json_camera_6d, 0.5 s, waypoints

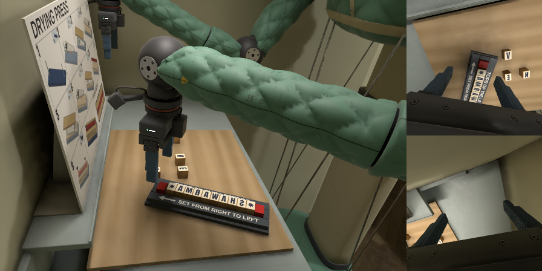R -304 -284 947, -11 85 51, -9 -52 85, 110. L -89 56 588, -11 86 51, 21 -48 85, 81. Camera 487, 11 -85 -51
{"right": {"position": [-0.304, -0.284, 0.947], "rotation": [-0.990, -0.048, -0.133, -0.089, -0.521, 0.849], "gripper": 0.110}, "left": {"position": [-0.089, 0.056, 0.588], "rotation": [-0.971, -0.202, 0.128, 0.212, -0.477, 0.853], "gripper": 0.081}}

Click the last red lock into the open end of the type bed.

{"right": {"position": [-0.305, -0.284, 0.947], "rotation": [-0.990, -0.047, -0.133, -0.089, -0.521, 0.849], "gripper": 0.110}, "left": {"position": [-0.090, 0.019, 0.520], "rotation": [-0.971, -0.201, 0.131, 0.214, -0.477, 0.853], "gripper": 0.110}}
